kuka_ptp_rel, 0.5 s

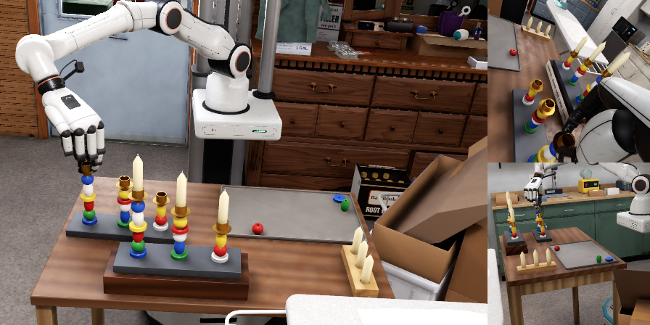R joints 48 54 49 8 101 -129, 625 -407 199, 0 6 -100, 71 70 4, 9, tips 18 45 177, 23 86 178, 9 64 99, -14 59 88, -31 58 80. Torso joints 536. Camera 1935 -220 874, -88 14 -45, 12 99 8

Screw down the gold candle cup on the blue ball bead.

GRIP(15.8)
SET_thumb({thumb_x -4.0, thumb_y -16.2, thumb_z 2.1})
SET_index({index_x -2.2, index_y 16.2, index_z 3.0})
